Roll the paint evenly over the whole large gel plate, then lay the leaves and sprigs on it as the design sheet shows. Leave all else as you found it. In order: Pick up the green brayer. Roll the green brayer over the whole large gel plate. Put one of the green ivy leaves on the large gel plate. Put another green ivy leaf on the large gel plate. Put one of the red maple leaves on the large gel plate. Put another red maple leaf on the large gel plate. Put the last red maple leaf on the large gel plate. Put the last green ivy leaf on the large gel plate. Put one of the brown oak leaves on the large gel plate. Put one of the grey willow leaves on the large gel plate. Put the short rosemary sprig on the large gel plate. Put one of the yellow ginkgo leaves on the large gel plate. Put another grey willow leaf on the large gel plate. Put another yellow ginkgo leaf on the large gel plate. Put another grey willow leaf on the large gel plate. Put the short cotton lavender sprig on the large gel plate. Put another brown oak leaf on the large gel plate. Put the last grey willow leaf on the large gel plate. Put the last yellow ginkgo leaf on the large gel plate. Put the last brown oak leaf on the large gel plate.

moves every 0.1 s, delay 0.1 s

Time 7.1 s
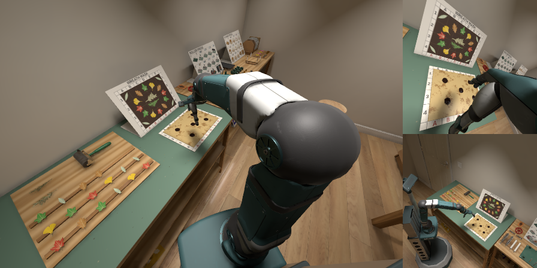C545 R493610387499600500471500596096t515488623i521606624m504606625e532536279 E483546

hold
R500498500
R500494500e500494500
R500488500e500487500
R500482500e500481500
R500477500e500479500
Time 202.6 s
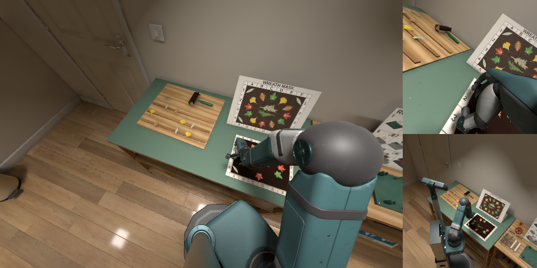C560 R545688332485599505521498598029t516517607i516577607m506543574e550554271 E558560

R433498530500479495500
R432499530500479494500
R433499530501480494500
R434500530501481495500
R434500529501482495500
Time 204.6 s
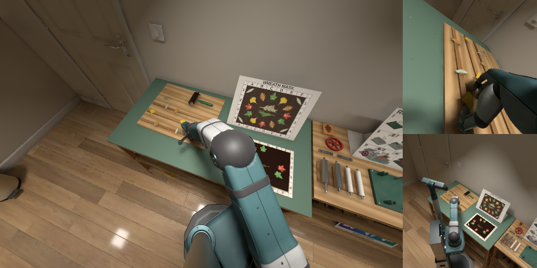C560 R481697361503600501456500590026t516519607i516575607m506543574e519578282 E558560

Rt500503500i500495500
Rt500502500i500495500
Ri500495500
Rt501502499i501495500
Rt500500499i500499499m500500499
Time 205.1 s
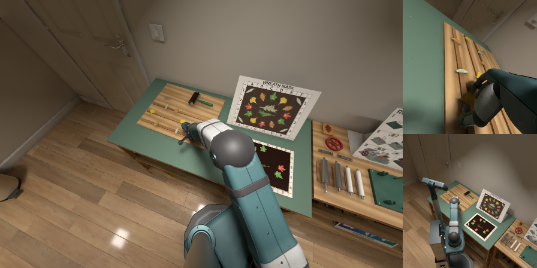C560 R481697361503600502456500590019t517522607i517568608m506543574e519578282 E558560

Ri500500499m500500498
Rm500500497
Rt500501500i500498500
Rm500500498
hold
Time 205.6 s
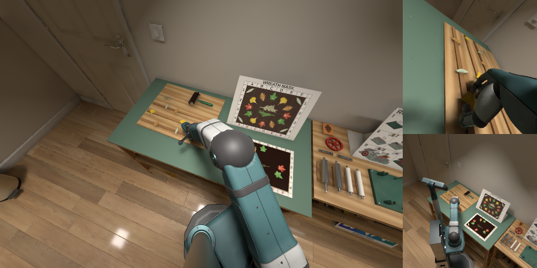C560 R481697361503600501456500590019t517522607i517568608m506543571e519578282 E558560

hold
R500501500
R500502500
hold
hold
R502490498498504502500
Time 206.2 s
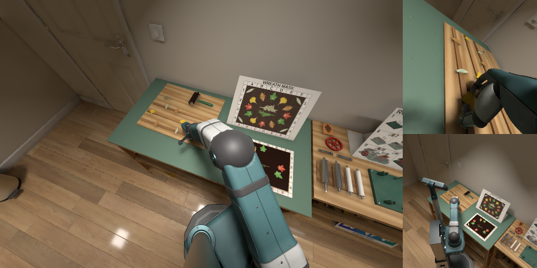C560 R481697361503600502456500590019t517522607i517568608m506543570e519578282 E558560

R505481495494508504500
R510482490487518507500
R516490484481527509500
R518495482479532509500
R518496481479534508500
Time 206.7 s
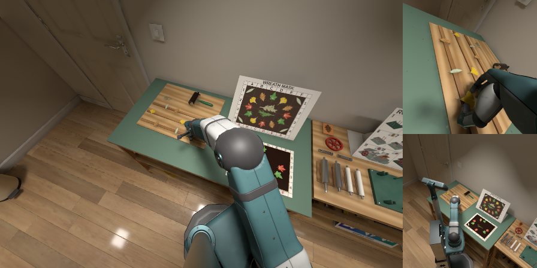C560 R485691356492599486479512597019t517522607i517568608m506543570e522572280 E558560

R519496480480535507500
R520496479480536505500
R519496479481536503500
R518497479481536501500
R518498478482536499500
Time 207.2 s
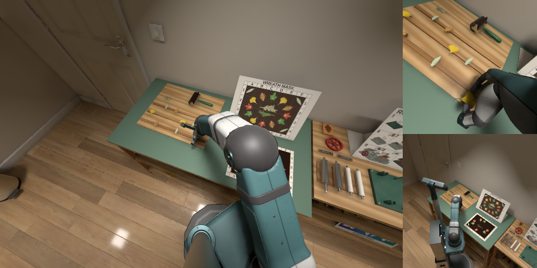C560 R494688344461586466541549577019t517522607i517568608m506543570e526567278 E558560

R518498478483536498500
R518499477484537496500
R517501476484537494500
R517501476484536492500
R516501476485536490500
